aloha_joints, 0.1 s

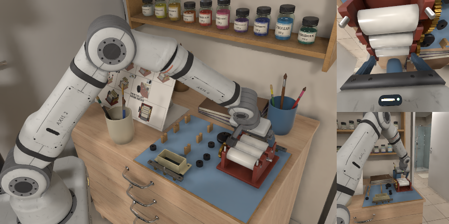R joints 5 36 94 39 31 -70, 726 19 106, 43 29 -86, -57 82 -1, 100. Torso joints 356. Camera 295 -613 722, 19 80 -57, 96 -27 -7
[0.079, 0.627, 1.646, 0.683, 0.535, -1.225, 0.91, 0.356]

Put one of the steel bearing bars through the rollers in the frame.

[0.080, 0.559, 1.700, 0.623, 0.549, -1.104, 0.54, 0.356]
